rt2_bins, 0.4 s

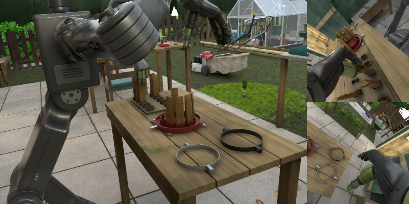R 377 -331 1186, 0 0 -100, 100 0 0, 96, tips 15 -12 123, 21 106 124, 4 106 125, -13 107 122, -28 104 102. L 417 384 906, -1 -5 -100, 0 100 -5, 5, tips 15 -36 125, 24 -56 126, 7 -56 126, -10 -40 66, -22 -39 59. Base. Camera -54 -1004 1286, 34 88 -32, 92 -38 -8

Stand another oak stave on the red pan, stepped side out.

0 128 128 128 128 128 128 0 128 128 128 128 128 128 128 128 128 128 128 128 128 128 128 128 128 136 128 128 128 254 128 120 125 127 131 127 127 131 126 128 128 124 129 127 125 128 128 128
